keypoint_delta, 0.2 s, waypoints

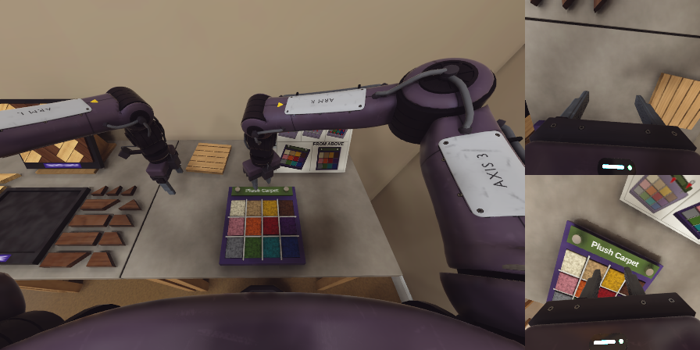R -2 506 361, 0 100 1, 86 0 51, 42. L -307 499 367, 0 100 0, -1 0 100, 84. Base. Head -1 52. Camera 1439, 0 79 62, 100 0 0

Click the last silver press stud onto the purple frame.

R549496493466499478535500519 L500500500499500500499500500 B500500500 E500500
